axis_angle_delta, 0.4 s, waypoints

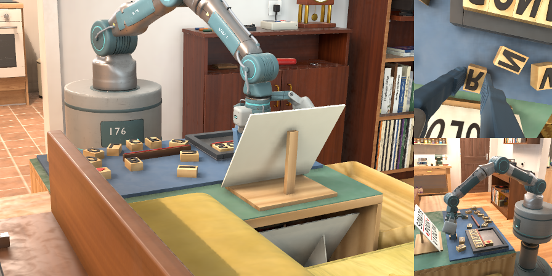R 683 253 31, 0 0 -100, -1 100 0, 33. Base. Camera 2029 -358 515, -91 32 -28, 33 94 2

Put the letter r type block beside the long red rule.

position: -2.5 0.8 5.3; rotation: -0.14 0.56 0.82 0.6; gripper: 2.5
base: 0.0 0.0 0.0
